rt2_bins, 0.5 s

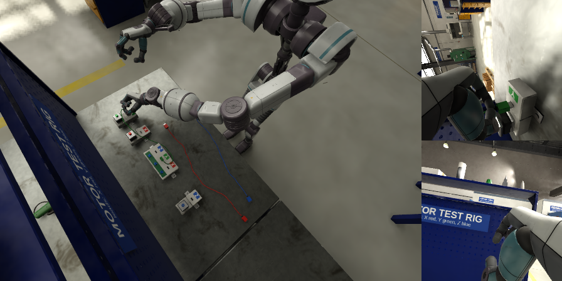R 699 -338 1265, 65 38 -65, 74 -17 65, 18, tips 24 31 134, 25 85 135, 9 54 93. L 831 -363 944, 86 -7 -50, 12 99 7, 0, tips 25 -47 133, 28 -64 136, 9 -56 78. Base. Camera 887 359 1969, -30 -25 -92, -77 64 8

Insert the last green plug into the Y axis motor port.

0 128 128 128 128 128 128 217 128 128 128 128 128 128 128 128 128 127 130 124 115 127 128 254 129 122 124 129 133 124 128 128 128 128 128 128
